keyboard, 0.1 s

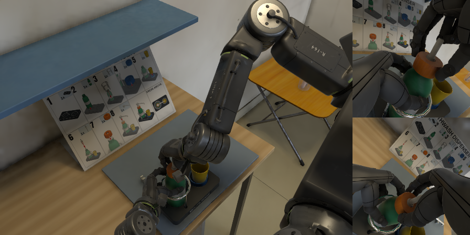R -23 618 437, 0 100 1, -68 -1 73, 38, tips 11 13 105, 20 63 105, 5 64 105, -8 36 47, -18 35 43. L -25 673 435, 73 48 49, 56 1 -83, 48, tips 14 -9 104, 21 -70 105, 7 -70 105, -9 -36 47, -18 -35 43. Base. Camera 800, -2 70 71, 100 3 0

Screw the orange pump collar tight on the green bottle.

R> q11 z6 thumb 0 -2 0 index 0 3 0 middle 0 2 0 L> x15
